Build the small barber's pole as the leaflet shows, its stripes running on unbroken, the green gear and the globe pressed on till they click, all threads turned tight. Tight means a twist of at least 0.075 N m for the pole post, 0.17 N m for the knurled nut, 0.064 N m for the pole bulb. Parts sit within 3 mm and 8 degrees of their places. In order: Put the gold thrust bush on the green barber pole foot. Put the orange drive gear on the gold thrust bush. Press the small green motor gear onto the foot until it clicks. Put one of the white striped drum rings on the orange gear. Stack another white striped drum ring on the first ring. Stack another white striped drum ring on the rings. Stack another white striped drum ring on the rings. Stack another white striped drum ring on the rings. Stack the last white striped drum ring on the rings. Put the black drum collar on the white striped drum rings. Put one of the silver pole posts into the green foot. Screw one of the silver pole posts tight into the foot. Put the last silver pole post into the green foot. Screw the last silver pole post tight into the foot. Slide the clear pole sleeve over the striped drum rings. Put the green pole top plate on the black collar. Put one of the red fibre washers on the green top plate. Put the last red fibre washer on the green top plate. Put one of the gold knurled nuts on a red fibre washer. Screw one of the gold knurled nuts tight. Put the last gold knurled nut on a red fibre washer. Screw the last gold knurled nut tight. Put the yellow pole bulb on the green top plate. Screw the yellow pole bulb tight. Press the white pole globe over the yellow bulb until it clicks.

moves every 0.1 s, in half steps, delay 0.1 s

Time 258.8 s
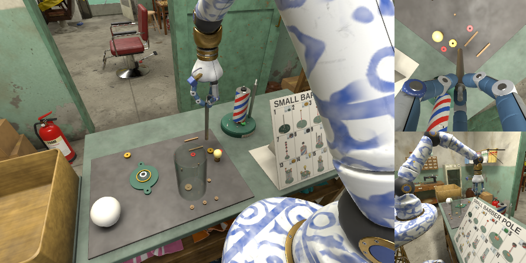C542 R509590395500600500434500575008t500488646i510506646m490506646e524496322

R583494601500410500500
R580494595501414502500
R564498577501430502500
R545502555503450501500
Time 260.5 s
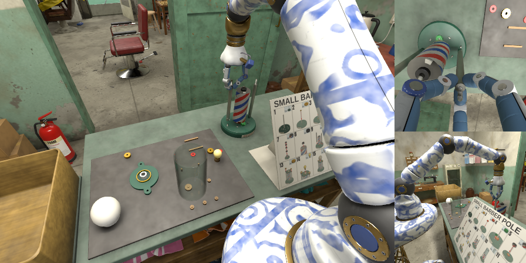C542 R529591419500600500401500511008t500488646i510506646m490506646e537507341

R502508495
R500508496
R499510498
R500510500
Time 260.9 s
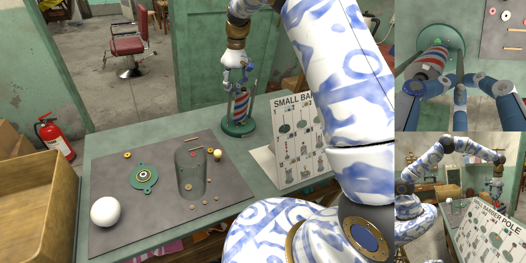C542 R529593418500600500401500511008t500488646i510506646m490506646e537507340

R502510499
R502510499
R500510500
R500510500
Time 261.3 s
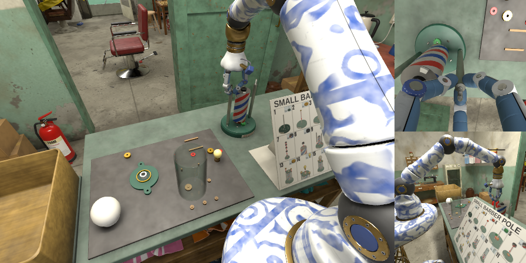C542 R529596418500600500401500511008t500488646i510506646m490506646e537508341

hold
R498498501
Ri482491489m517491489
hold
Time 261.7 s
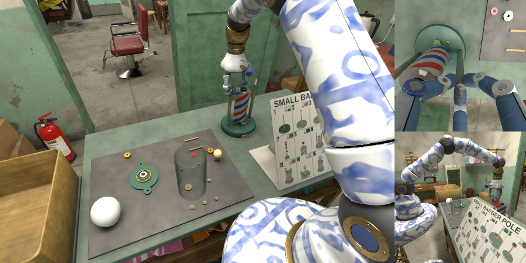C542 R529596418500600500401500511008t500488646i510506646m490505645e537508341

hold
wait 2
R498500501500524500500t500513493i483492489m516492490
R498500501500550500500t500512494i484492490m515492491
R498498501500580500500
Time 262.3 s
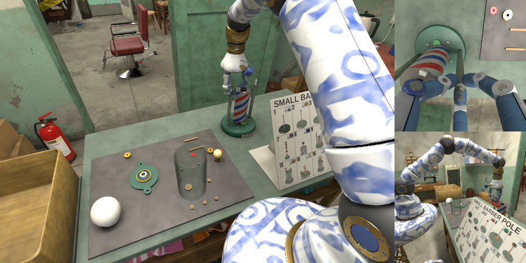C542 R529596418500600500403500523008t500488646i511506646m490506645e536508341

R498498501502602499500t500511494i485493491m514493491
R498498501501614497500
R498498501500616500500
R498498501500616500500m514493492
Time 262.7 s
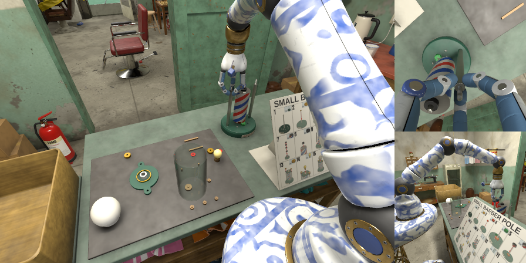C542 R529596418500600500445501584008t500487646i510505646m490506646e531509340

R498498501502614499500m513493492
R496498502502614499500i486493492e469514496
R496498502500616500500
R496498502500616500500
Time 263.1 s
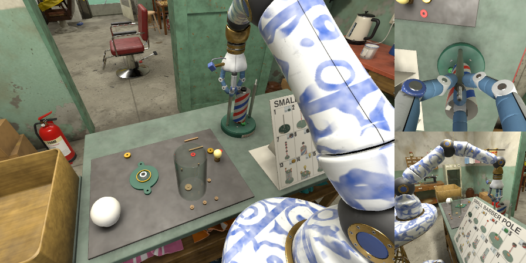C542 R529596418500600499527501596008t500487646i510506646m489506646e526512340

R496498502502616499500
R496498502502614499500
R496496502502614499500
R496496502500616500500
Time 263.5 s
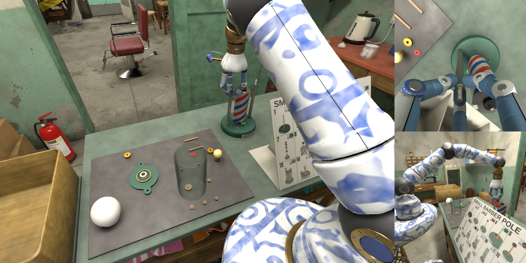C542 R529597418500600499591500542008t500488646i509506646m489506646e521515339

R496496502500616500500t500510495m516492491
R497496504502614499500e475520500
R499496503502614499500
R497496504502616499500
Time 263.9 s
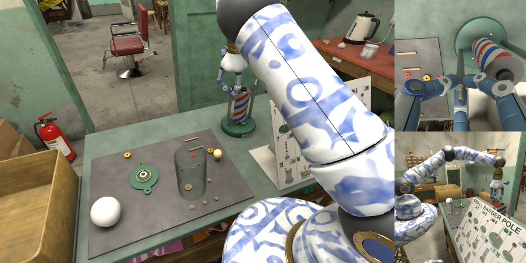C542 R529597418500600499591500459008t500489645i510507646m489508646e517519339

R498496501502614499500
R498496501502616499500
R498496501500608500500t500508496i486490490m515490490
R498496501500568500500
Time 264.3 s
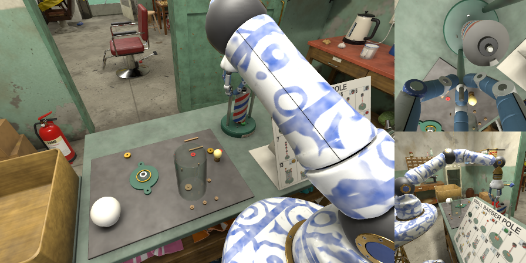C542 R529597418500600500529500404008t500489645i511507646m490508646e513522339

hold
R497496504501504502500i485492491
Re496506500
hold
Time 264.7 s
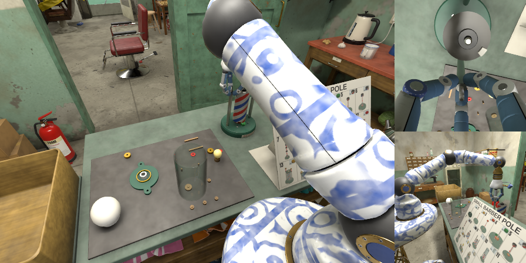C542 R529597418499600499508499400008t500489645i511507646m490508646e513523339

hold
R498496501500496500500t500506497i488494493m510491493
R500496500500492500500t500502499i496498498m503497498
R499496498500488500500t500499500i501500500m499500500
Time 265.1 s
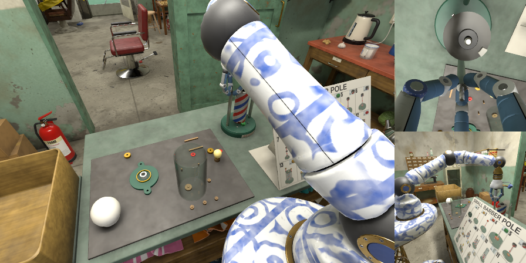C542 R529597418500600499510499400009t500489645i511507646m490508646e512523339

R499498498500480500500t500499500i501500500m499501500
R499498498500444500500t500498500i501501500m499501500
R500498500500406500500t500498500i501501500m498502500
R500500500500388500500t500498500i502501500
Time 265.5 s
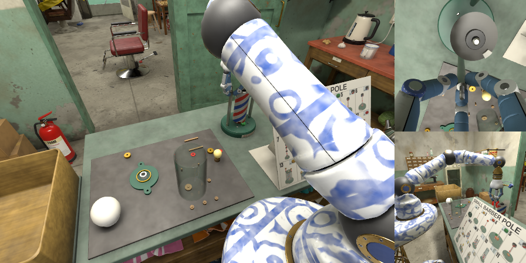C542 R529596417500600500540500408013t500487646i514509647m489509646e514520339

R500500500500384500500i502500500
R502500499500384500500t500499500m499500500
R500500500498384501500t500498500m498499500e518486500
R500500500498386501500t500498500
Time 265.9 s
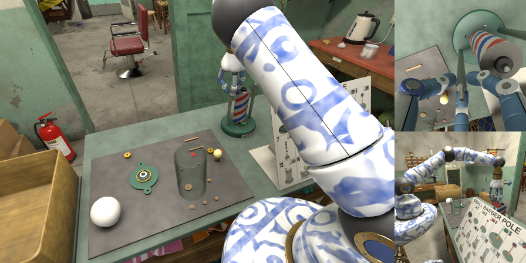C542 R529596417500600500596500471017t500485646i515509647m487510646e518517339

R500500500498386501500t500498500m498499500
R502498499501386502500t500498501
R499498498501386502500e518486500
R500500500500386500500
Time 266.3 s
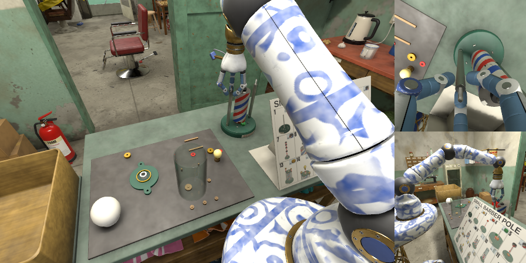C542 R529596418500600500585500553019t500483646i516509647m485509646e523513339

R500500500498384501500
R502500499498386501500
R502500499500384500500
R500500500500384500500
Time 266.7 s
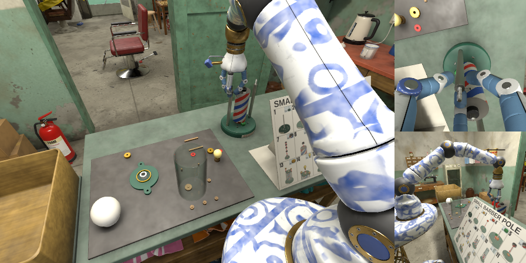C542 R529596418500600500515500599020t500482647i516509647m485509646e528510340

R500500500498386501500
R501500502498386501500e520494503
R500500500498384501500
R499500498500384500500
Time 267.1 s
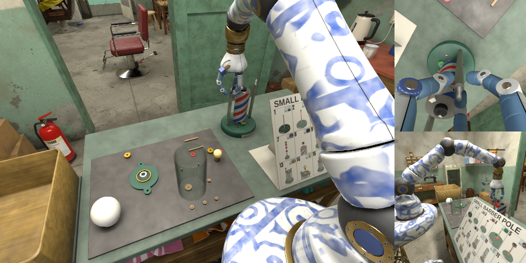C542 R529596418500600499435501576020t500482647i516509647m485509646e533509341

R500500500501384502500
R500500500499384503500
R500500500498386501500
R498500501500384500500
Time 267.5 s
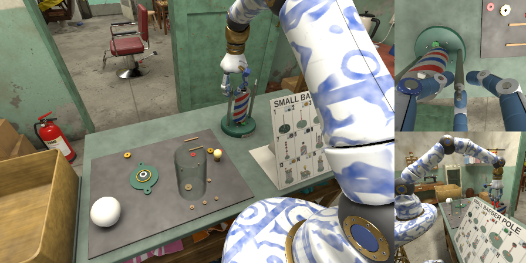C542 R529596418500600500400500500020t500482647i516509647m485509646e539507342

R498500501500386500500e518498504
R500500500498384501500
R500500500498386501500
R500500500499384503500
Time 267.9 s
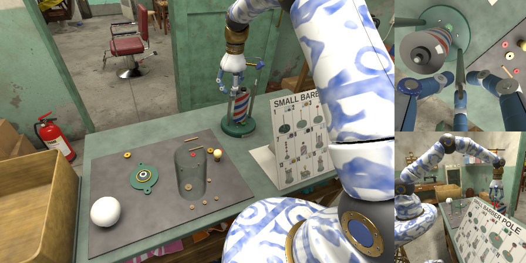C542 R529596418500600499435500424020t500482647i516509647m485509646e544507343

R500498500501394502500
R500500500501432502500
R500500500500474500500
hold
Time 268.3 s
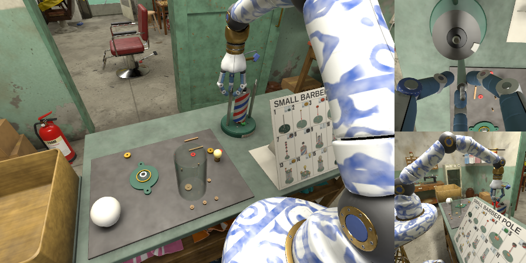C542 R529596418500600500492500400020t500482647i516509647m485509646e547507343

hold
R502500499500508500500t500505500i495497500m503498501
R501500497500516500500
R499498498500532500500t500506500i495497499m504497500
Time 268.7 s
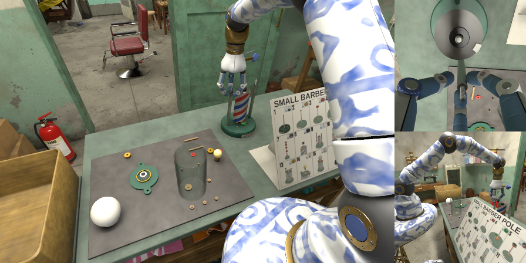C542 R529596418500600500488500401016t500484647i514508647m486509647e547507343

R499498498500550500500t500501499m502499499
R499500498500578500500t500504497i493496495m506497496e477500494
R500500500500602500500t500507495i488494493m509495494
R500498500502612499500t500510495i486493492m512493493
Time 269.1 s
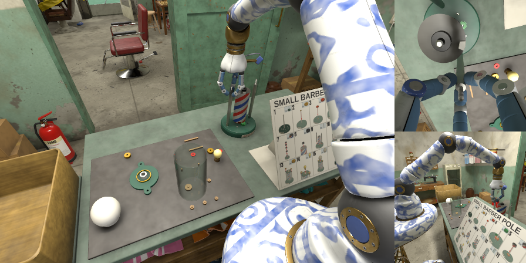C542 R529597418500600500445499416010t500487646i512506646m489507646e543507342

R500498500501614497500t500511495i485494492m512493493
R499496498499614498500m511493493
R499496498500614500500
R499496498502614499500m511493493
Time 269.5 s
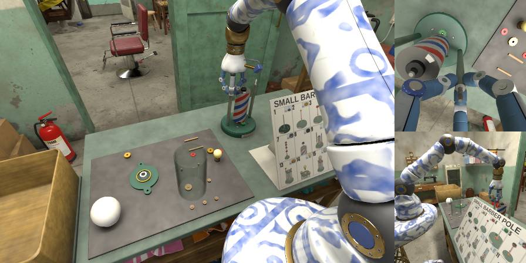C542 R529597418500600499401500486008t500487646i511505646m490506645e538507341

R499496498501614497500
R499496498500614500500
R499496498500614500500e471508497
R499496498500614500500
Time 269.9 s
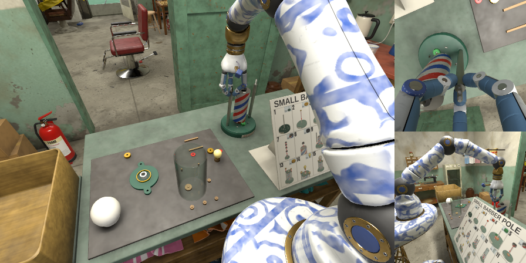C542 R530597417500600500424500565008t500488646i511506646m489506645e533509340

R497496499502616499500
R499496498502614499500
R498496501500614500500
R498496501500614500500i488492493m513493493
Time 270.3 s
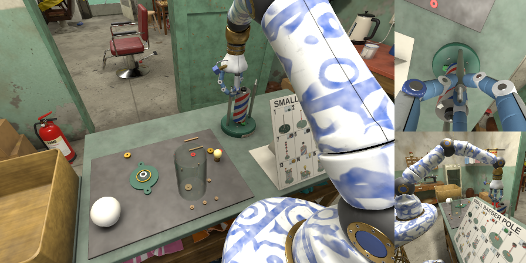C542 R529597417500600500499500600008t500488646i510506646m489506645e527511340

R498496501500614500500
R497496499502614499500e471514497
R498496501502614499500
R498494501500614500500
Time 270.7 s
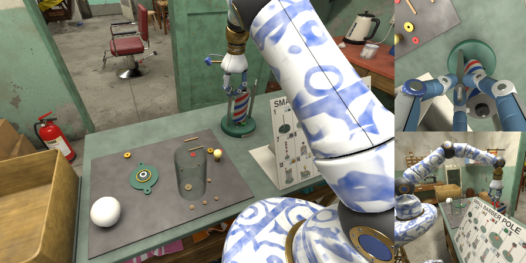C542 R529597417500600500575500566008t500488646i510506646m489506646e522514339

R498494501500614500500
R498496501502614499500i488491492m514492491
R498496501502614499500
R500496500500616500500e478520501
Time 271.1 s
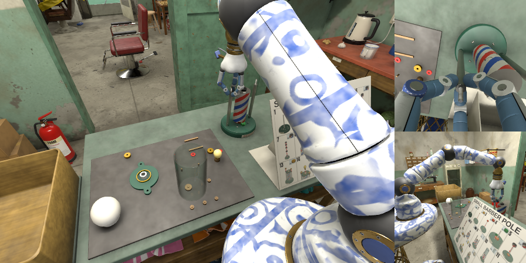C542 R529597417500600500599500487008t500489646i511507647m489507646e518517339

R500494500500614500500
R500494500500614500500
R500494500500614500500
R500494500500614500500
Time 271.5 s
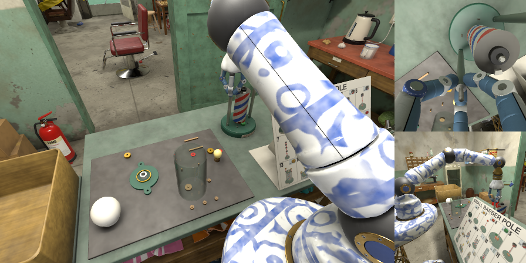C542 R529597417499600499555500416008t500489646i511506647m490507646e514521339

R500494500501604497500
R500494500499566498500e487518500
R500494500500524500500
Ri485493491m512491492
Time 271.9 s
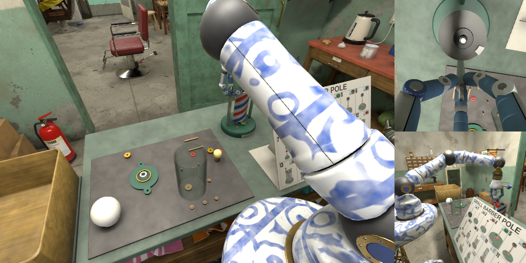C542 R529597417500600499497499400008t500489646i512506647m490507645e511524339

hold
R500500500500500500500
hold
hold
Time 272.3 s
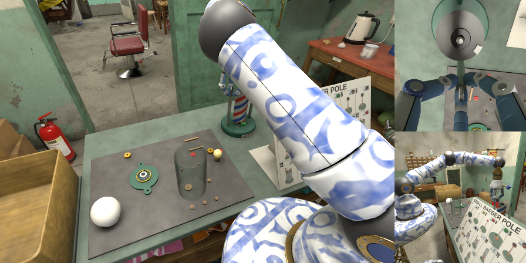C542 R529597417500600500496500400008t500489646i512506647m490507645e511524339

R500498500
R500500500
hold
Rm512490492
hold
Rt500508495i486493492m511490492
R500498500500498500500t500504498i493497497m506495497
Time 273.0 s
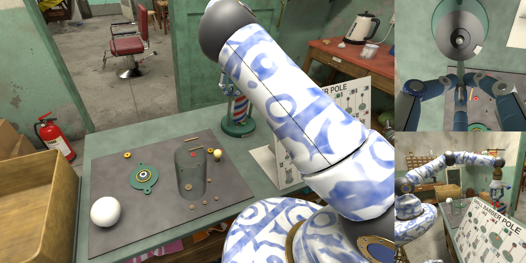C542 R529597417500600500496500400008t500488646i511506646m490507645e511524339

R500494500500494500500t500500501i501500500m500501500
R498494501500490500500t500499500m499501500
R500496500500488500500t500499500i501501500m499501500
R500498500500460500500t500498499i501501499m498501499
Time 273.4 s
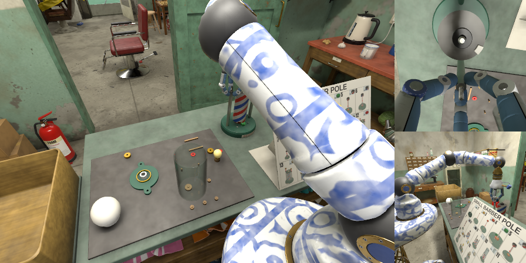C542 R529597417500600500502500400012t500487646i514507647m489508646e512523339

R500498500500418500500t500497500i501501499m498501500
R500498500500392500500
R502500499500384500500t500499500i501500499e513484500
R499500498498380501500t500499500i501501500m499500500
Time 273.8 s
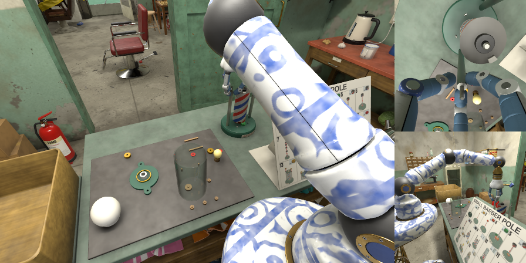C542 R529597417500600500560500420016t500484646i515508646m487509646e515520339

R500500500498382501500t500499500m498500500
R502500499500382500500t500498501m498500501
R502500499501382502500
R499500498498382501500e518486500
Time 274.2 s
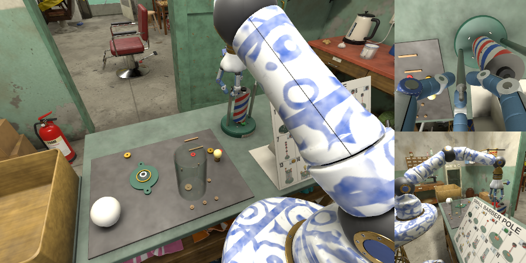C542 R529597417500600499600500496018t500483646i515509646m485509646e519516339

R500500500500380500500
R500500500500382500500
R500498500498382501500
R500498500498382501500
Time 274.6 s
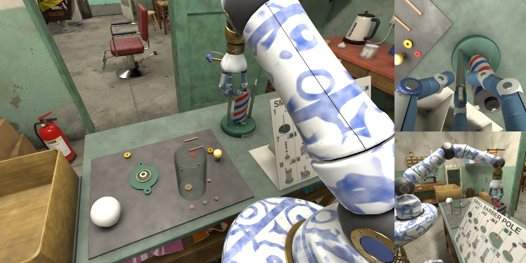C542 R529597417500600500566500575019t500482647i515509646m485509647e524512339

R502500499499382503500e521488500
R501500497499380503500
R500500500500380500500
R500500500500382500500
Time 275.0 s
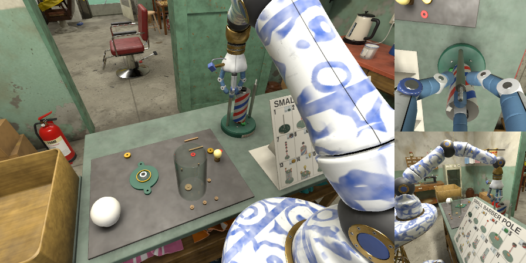C542 R529597417500600499484500599019t500482647i515509646m485509647e529510340

R500500500498382501500
R500500500498382501500
R501500502500384500500
R500500500501382502500
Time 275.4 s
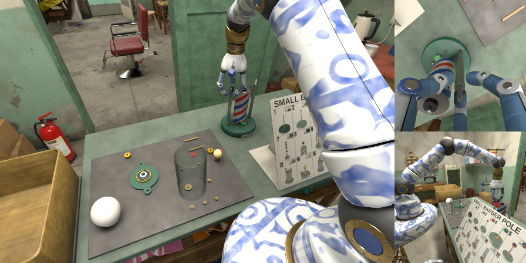C542 R529597417500600499413500550019t500482647i515509646m485509647e535508341

R500500500499382503500e522496502
R500500500498380501500
R500500500500380500500
R500500500500382500500
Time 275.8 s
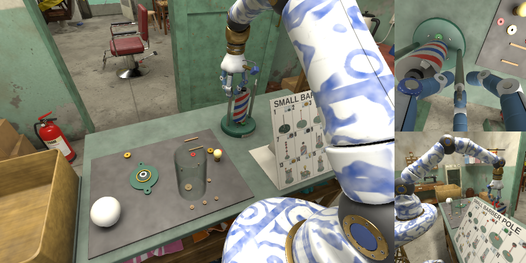C542 R529597418500600499407500464019t500482647i515509646m485509647e540507342

R500500500498384501500
R500500500499382503500
R500500500501382502500
R500500500500412500500
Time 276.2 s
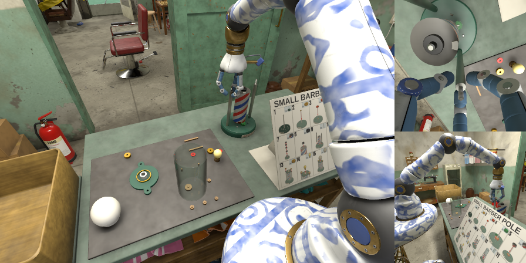C542 R529597418500600500469499405019t500482647i515509646m485509647e546507343

R500500500500460500500
hold
hold
R499498498500508500500t500504500i498498500m503498500
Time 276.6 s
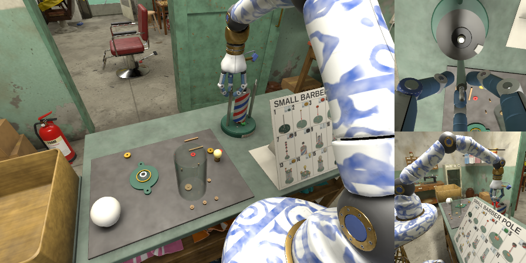C542 R529597418500600500497500400019t500482647i515509646m485509647e547507343

R499500498500516500500t500506500i496498500m504498500
R500500500500530500500m504497500
R500498500500550500500t500504500i496498500m504498500
R500500500500580500500t500503498i497498498m503498498e475500495
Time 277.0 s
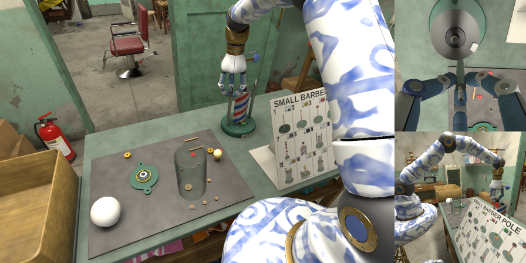C542 R529597418500600500480500402012t500487647i513508647m488507647e546507343

R499500498500604500500t500507496i492495495m507496495
R499500498499612498500t500511494i487493492m512493492
R502498499499614498500t500513493i486493491m512493492
R501496497501614497500i486494492
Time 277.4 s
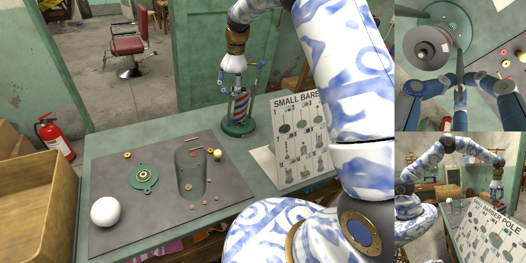C542 R529597418500600499418499443009t500487647i512506646m490506645e540507342

R501496497502614499500m511493493
R499496498500616500500
R499496498500616500500
R499496498499614498500
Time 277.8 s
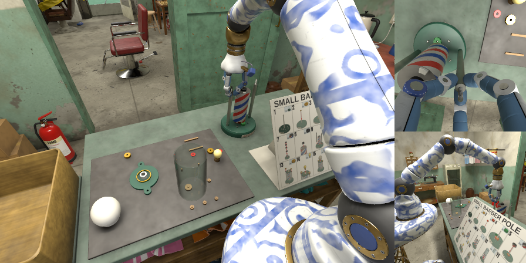C542 R530597418500600500403500525008t500488646i511506645m490506645e535508341

R498496496501616497500
R498496496502616499500e468506495
R499496498500616500500
R497496499500614500500
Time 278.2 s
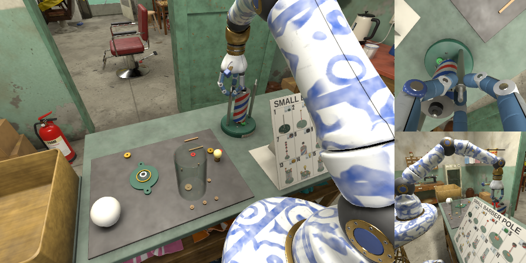C542 R530597417500600500456500590008t500488646i511507645m490506645e529510340

R497494499502614499500
R497494499502614499500
R497496499500614500500
R498494501500614500500
